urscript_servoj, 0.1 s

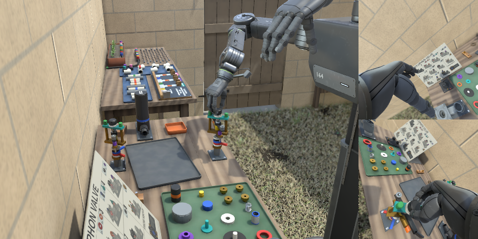R joints 101 70 -117 131 55 -49 50, 442 -211 1051, -3 -1 -100, 91 41 -3, 20, tips 12 22 104, 21 55 105, 5 54 104, -8 35 47, -18 35 43. L joints 153 52 -131 85 108 -72 24, 542 339 1389, 0 0 -100, -100 0 0, 81, tips 13 10 103, 18 -89 104, 3 -90 105, -11 -90 102, -24 -88 86. Torso joints 837. Base. Camera 904 849 1522, -26 -88 -40, -96 29 -3
servoj([1.7653, 1.2247, -2.0370, 2.2778, 0.9636, -0.8512, 0.8668]) # right
rq_move(192) # right
set_thumb([0.012, 0.022, 0.104]) # right
set_index([0.021, 0.055, 0.105]) # right
set_middle([0.005, 0.054, 0.104]) # right
set_ring([-0.008, 0.035, 0.047]) # right
set_little([-0.018, 0.035, 0.043]) # right
servoj([2.6635, 0.9134, -2.2842, 1.4753, 1.8856, -1.2627, 0.4151]) # left
rq_move(0) # left
set_thumb([0.013, 0.010, 0.103]) # left
set_index([0.018, -0.089, 0.104]) # left
set_middle([0.003, -0.090, 0.105]) # left
set_ring([-0.011, -0.090, 0.102]) # left
set_little([-0.024, -0.088, 0.086]) # left
set_torso([0.837])
set_base([0.000, 0.000, 0.0000])

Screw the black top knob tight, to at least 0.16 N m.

servoj([1.6861, 1.0462, -1.9663, 2.3450, 0.7452, -1.3608, 1.7068]) # right
rq_move(238) # right
set_thumb([0.016, 0.041, 0.099]) # right
set_index([0.018, 0.047, 0.103]) # right
set_middle([0.005, 0.047, 0.103]) # right
set_little([-0.018, 0.036, 0.043]) # right
servoj([2.6601, 0.9114, -2.2838, 1.4704, 1.8868, -1.2612, 0.4121]) # left
set_base([0.000, 0.000, -0.0002])
